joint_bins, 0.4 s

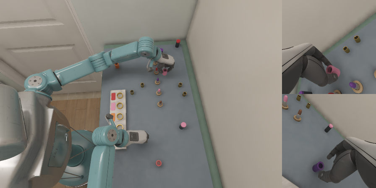R joints 120 16 -89 101 -113 89 -95, 567 -8 78, 0 0 -100, 100 0 0, 26, tips 15 19 124, 15 75 125, 6 44 73. L joints 94 33 -39 64 42 -88 21, 731 345 93, 1 0 -100, -99 -16 -1, 9, tips 15 -29 124, 15 -63 125, 6 -44 71. Torso joints 149. Base. Camera 592 -129 799, 0 44 -90, 100 -5 -3

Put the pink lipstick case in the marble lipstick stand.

124 128 125 125 124 124 127 68 128 128 128 128 128 128 128 128 128 110 148 135 219 145 84 171 0 128 128 128 128 128 128 128 128 126 128 128 128 128
